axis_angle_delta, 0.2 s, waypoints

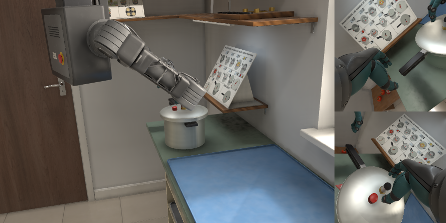R 501 53 235, 13 0 -99, 98 18 13, 70, tips 15 4 124, 24 89 126, 7 90 126, -10 40 66. L 565 324 245, 1 0 -100, -87 49 -1, 60, tips 15 -9 124, 21 -84 125, 4 -84 125, -12 -85 122. Base. Camera -391 -1279 687, 49 82 -31, 85 -53 -6

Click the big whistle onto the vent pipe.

right position: -1.4 -1.7 3.3; rotation: 0.01 1.00 -0.03 1.5; gripper: 7.1; thumb: 0.0 0.0 0.0; index: 0.0 -0.1 0.0; middle: 0.0 0.0 0.0; ring: 0.0 0.0 0.0
left position: 0.0 0.0 0.0; gripper: 6.0; thumb: 0.0 0.0 0.0; index: 0.0 -0.1 0.0; middle: 0.0 0.0 0.0; ring: 0.0 0.0 -0.1
base: 0.0 0.0 0.0
